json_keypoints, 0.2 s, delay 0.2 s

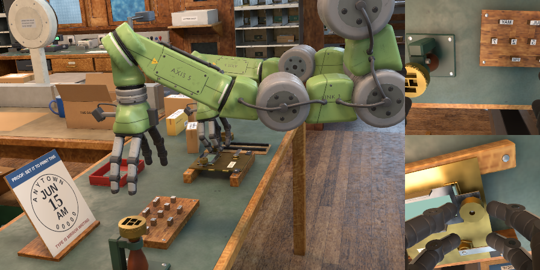R 485 -230 65, -22 4 -98, -20 -98 0, 28, tips 18 -22 146, 18 22 147, -18 22 146, -18 -21 146. L 483 285 185, 0 0 -100, 0 -100 0, 126, tips 18 74 147, 18 -74 147, -18 -74 147, -18 74 147. Base. Camera 55 1064 535, 33 -89 -30, -94 -33 -7
{"right": {"points": [510.9, -235.1, 181.9, 489.4, -206.5, 64.8, 480.0, -253.9, 65.0], "thumb": [17.9, -22.4, 146.3], "index": [18.4, 22.0, 147.0], "middle": [-18.4, 22.0, 146.4], "ring": [-18.4, -21.3, 146.2]}, "left": {"points": [483.7, 284.4, 305.4, 483.4, 211.5, 185.3, 483.5, 357.6, 185.5], "thumb": [18.4, 74.0, 146.6], "index": [18.4, -74.1, 146.5], "middle": [-18.4, -74.1, 146.5], "ring": [-18.4, 74.1, 146.5]}, "base": [0.0, 0.0, 0.000]}

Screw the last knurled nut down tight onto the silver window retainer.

{"right": {"points": [511.4, -230.0, 181.4, 479.5, -213.2, 64.4, 490.7, -260.0, 64.5], "thumb": [17.9, -22.7, 146.4], "index": [18.4, 22.1, 147.0], "middle": [-18.4, 21.4, 146.3], "ring": [-18.4, -21.3, 146.3]}, "left": {"points": [483.6, 284.6, 305.4, 483.2, 211.7, 185.3, 483.3, 357.8, 185.4]}, "base": [0.1, 0.0, 0.000]}
